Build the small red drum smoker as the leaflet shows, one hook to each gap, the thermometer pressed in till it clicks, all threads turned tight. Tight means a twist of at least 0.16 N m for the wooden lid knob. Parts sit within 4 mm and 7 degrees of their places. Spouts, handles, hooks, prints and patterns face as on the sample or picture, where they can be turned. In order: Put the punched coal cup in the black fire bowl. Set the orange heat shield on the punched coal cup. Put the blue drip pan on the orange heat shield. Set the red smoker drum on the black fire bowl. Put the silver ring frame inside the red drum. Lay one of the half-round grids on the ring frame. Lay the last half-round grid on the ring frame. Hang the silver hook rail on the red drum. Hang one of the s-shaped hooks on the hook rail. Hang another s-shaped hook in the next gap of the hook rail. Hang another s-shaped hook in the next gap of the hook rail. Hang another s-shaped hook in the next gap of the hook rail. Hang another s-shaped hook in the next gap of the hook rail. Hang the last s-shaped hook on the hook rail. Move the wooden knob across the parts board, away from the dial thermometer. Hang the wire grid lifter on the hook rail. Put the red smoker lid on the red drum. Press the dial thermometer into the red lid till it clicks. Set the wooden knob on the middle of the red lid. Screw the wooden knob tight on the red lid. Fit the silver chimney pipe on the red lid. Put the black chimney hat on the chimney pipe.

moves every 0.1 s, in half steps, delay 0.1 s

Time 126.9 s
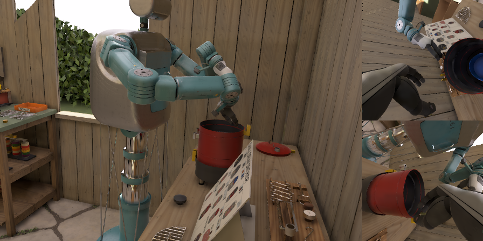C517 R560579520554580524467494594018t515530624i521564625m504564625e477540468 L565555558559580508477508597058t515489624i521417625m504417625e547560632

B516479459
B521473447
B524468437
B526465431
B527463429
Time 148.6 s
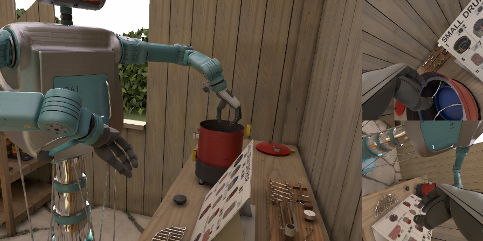C517 R477579405559580505500494600018t515530624i521564625m504564625e382540384 L555582531490598520403486518028t515475624i521433625m504432625e507522595

L498506386495502497500t500497500m500503500
L491512390496500498500t500500499i500501500m500500501
L485516390495500497500t500498499i500501499m500501500
L478520390495502497500t500501500i501500500m500499500
L472524393495502497500t500498500i500502500m500501500
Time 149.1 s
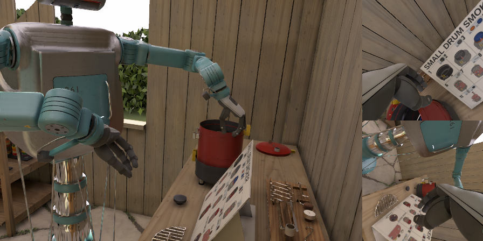C517 R478579405559580505500494600018t515530624i521564625m504564625e382540384 L553585501492598516403489520021t515471623i521436625m504435625e519527573

L466528395495502497500e516520410
L460530400495502497500m500501500e510518413
L456532401495502497500t500500501i500500501
L450536406494502500500t500499500i500501500m500501500
L445538410493502498500
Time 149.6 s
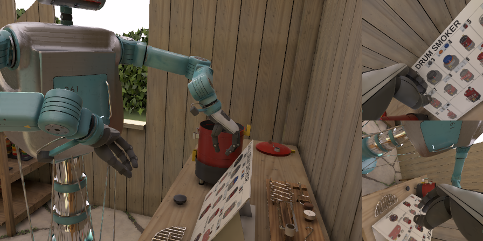C517 R478579405559580505500494600018t515530624i521564625m504564625e382540384 L543593474495599512403492522019t515470624i521437626m504436625e523533550

L440540414495502497500t500499500i500499500
L436544418495502497500t500501500i500499500e478530419
L434548422495502497500e474530423
L431554428495502497500m500499500e468534428
L427558433493502498500e462540433
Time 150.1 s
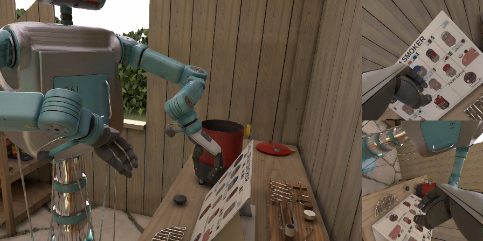C517 R478579404559580505500494600018t515530624i521564625m504564625e382540384 L527604452497600507403496524019t515470624i521437625m504437625e518542528

L427562439e455542438
L429568447496502498500e452544444
L433576455495502497500e449544452
L443582464493502498500e449546462
L455584475495502497500e450544472
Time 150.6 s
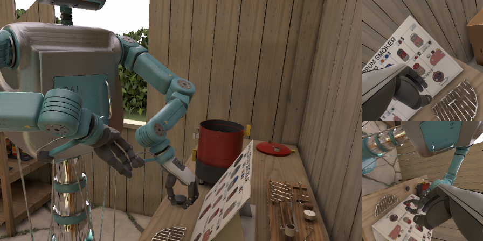C517 R478579404559580505500494600018t515530624i521564625m504564625e382540384 L509623437499600503403498525019t515471624i521437625m504436625e506553511

L473570486496502498500e460536481
L486550493e474524491
L496526498497500500500
L497510500
hold
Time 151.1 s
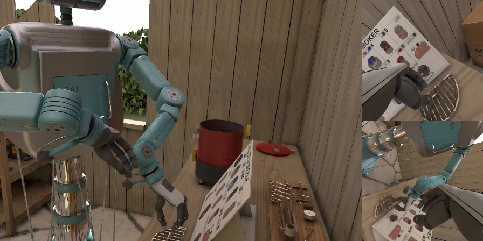C517 R478579405559580505500494600018t515530624i521564625m504564625e382540384 L503636434500600500403500526019t515471624i521437625m504436625e497561507

hold
hold
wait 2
L500516500
L500534500
L500538500
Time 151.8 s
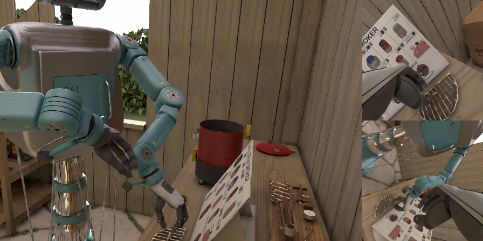C517 R478579405559580505500494600018t515530624i521564625m504564625e382540384 L503639435500600500403500526019t515471624i521437625m504436625e496561507

L500534500500498500500
L500530500
L500524500t500498500i500503500m500503500
L500516500t500496500i500505500m500505500
L499508498m500505500
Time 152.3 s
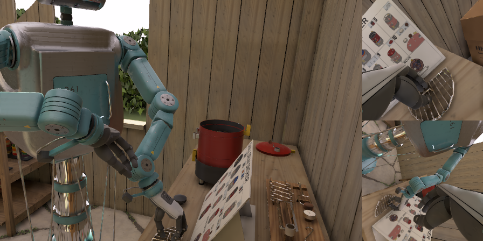C517 R478579405559580505500494600018t515530624i521564625m504564625e382540384 L503647435500600500403500525017t515470624i521438625m504437625e491565505

Lt500497500i500505500m500505500
Lt500497500
Lt500497500i500505500m500505500
Lt500497500i500505500m500505500
Lt500497501i500506500m500505500
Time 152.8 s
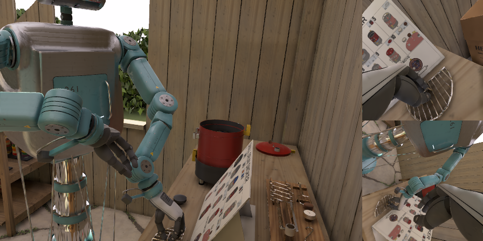C517 R478579405559580505500494600018t515530624i521564625m504564625e382540384 L503647434500600500403500525005t515465624i521445626m504444626e491566505

Lt500497501m500505500
Lt500496500
Lt500494500
Lt500496499i500504499m500501499
Lt500492497i499507497m500502498
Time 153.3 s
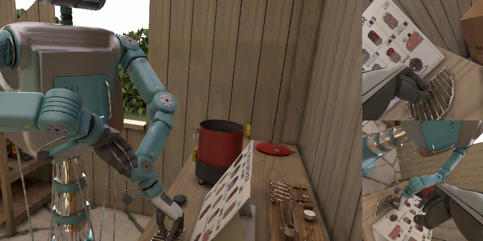C517 R478579405559580505500494600018t515530624i521564625m504564625e382540384 L503647434500600500403500525000t515462625i521449626m504449626e491566505

Lt501489495i499510496m501504497
Li499508497m501503498
L500496500499500496500m500503499
L498488501498500488500t501493498i499505498m500502500
L496480501495500478500
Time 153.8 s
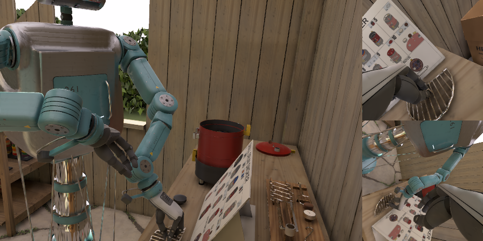C517 R478579405559580505500494600018t515530624i521564625m504564625e382540384 L503647434502600500403502525000t515460624i521450625m504450625e491566505

L496470501493500470500i499506498e499496496
L494462502491502468500
L496454501492506472500t501492498
L501440504494514481500t501491497i500508497
L511420507496524493500t502489496m500502499e564458529
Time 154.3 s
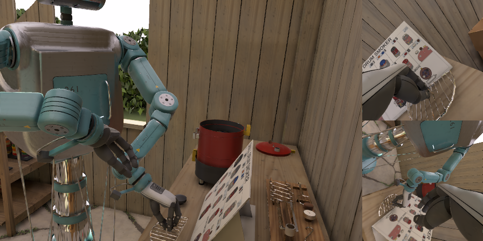C517 R477579404559580505500494600018t515530624i521564625m504564625e382540384 L503637435526596492408527527000t515461624i521451625m504451625e492565505

L522404513500532500500e584438544
L530398519501536502500e588426557
L538398526501538502500t502490497m500503499e584422571
L544400531501540502500e575418583
L549404537501540502500e565418595
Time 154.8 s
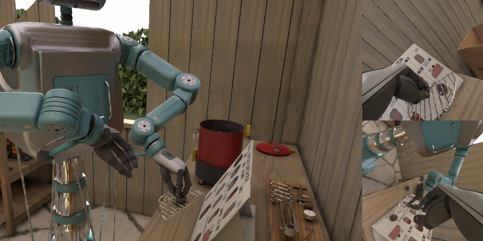C517 R478579404559580505500494600018t515530624i521564625m504564625e382540384 L510611439524596484421529553000t515460624i522451625m504451625e511549518

L553406544498538501500e551416604
L554412548498538501500e539418611
L557416551501538502500
L558420556501538502500
L557422561498538501500
